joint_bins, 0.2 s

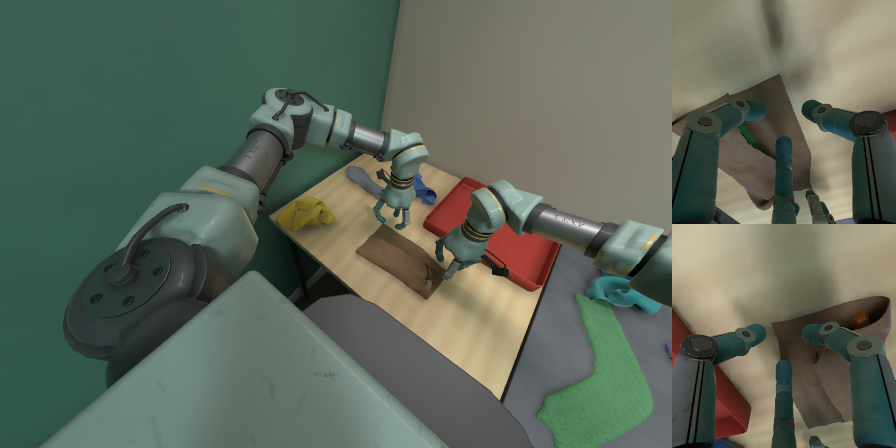R joints 88 8 -107 81 -115 87 102, 515 6 42, 0 -1 -100, -59 81 -1, 40, tips 0 -28 147, 24 14 146, -24 14 147. L joints 91 35 -109 88 -112 81 36, 552 207 55, 3 -3 -100, 99 11 3, 39, tips 0 28 147, 24 -14 146, -24 -14 146. Torso joints 360. Base. Camera 86 50 590, 49 41 -77, 64 -77 0

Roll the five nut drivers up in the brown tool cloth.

128 129 128 129 127 127 131 72 128 128 128 128 128 128 128 128 128 126 127 129 125 125 133 153 70 128 128 128 128 128 128 128 128 128 128 128 128 128
